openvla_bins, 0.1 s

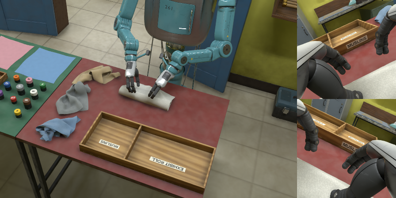R -66 -61 1747, 24 85 47, -34 52 -78, 48, tips 15 16 124, 21 79 126, 4 78 125. L 23 -35 1725, -46 63 62, 33 -53 78, 49, tips 15 -15 124, 21 -79 125, 5 -79 125. Base. Camera 2025, 6 -71 -70

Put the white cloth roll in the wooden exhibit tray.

129 128 128 130 128 128 143 128 128 128 128 128 128 128 128 128 129 128 128 130 128 128 142 128 130 128 128 127 128 128 128 128 128 128 128
